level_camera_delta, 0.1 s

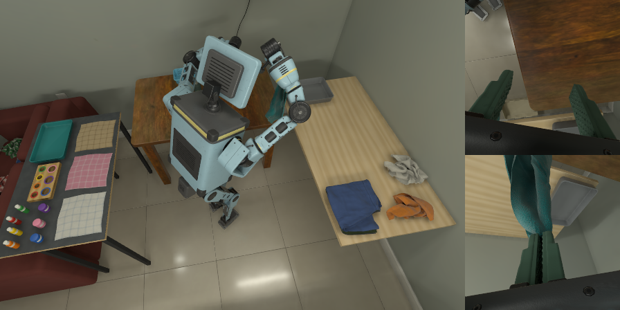R 224 830 1061, 38 86 34, -66 0 75, 3. L -18 1034 1310, 0 100 0, 22 0 98, 68. Base. Camera 2207, -3 83 55, 100 4 0

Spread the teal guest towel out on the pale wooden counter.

R500500500500500500497 L500500500500500500500 B505484430
